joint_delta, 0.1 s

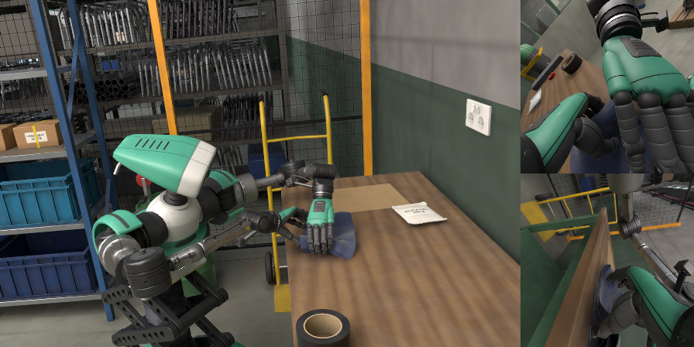R joints 123 22 -91 109 99 -24 -48, 476 204 24, 49 54 -69, -54 80 24, 89, tips 13 -5 124, 21 99 126, 4 99 125, -13 99 121, -27 99 105. L joints 119 65 -77 107 112 -74 -25, 540 185 16, 1 3 -100, -37 93 2, 45, tips 14 -18 124, 21 -78 125, 4 -78 125, -13 -78 122, -27 -81 110. Torso joints 66. Camera 1200 -800 642, -62 72 -31, 77 63 -10

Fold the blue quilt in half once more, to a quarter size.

R490499502495508500489502t509498500i500500500m500500500r500500500l500500501 L496508501504503503496512t501510501i500498500m500496500r500497500l500499500
